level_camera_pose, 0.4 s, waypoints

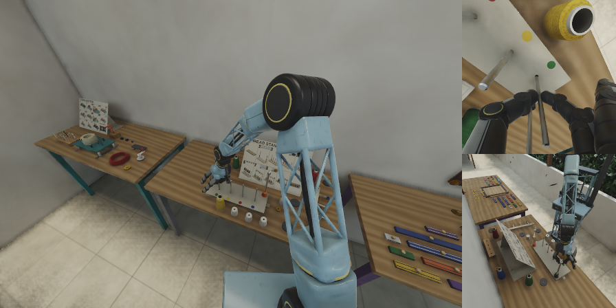R -75 747 635, -16 97 16, -90 -8 -42, 2, tips 0 -13 175, 30 105 172, 0 12 177, -30 95 176. Base. Camera 828, 0 64 77, 100 0 0
R481687409484597516410492458002t500500500i500500500m500500500r500500500 B500500500

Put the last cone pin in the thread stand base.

R481689409484597516410492458000t500513493i500503498m500477489
